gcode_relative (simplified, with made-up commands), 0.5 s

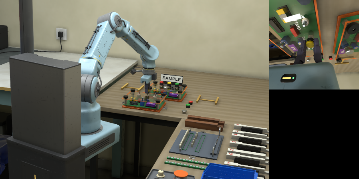R 657 28 72, 0 0 -100, 97 24 0, 20. Base. Camera -1336 -1071 775, 82 49 -30, 52 -85 4

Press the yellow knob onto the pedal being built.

G91 G1 X-0.1 Y-0.2 Z-20.9 A0.0 B0.0 C0.0 S0.0
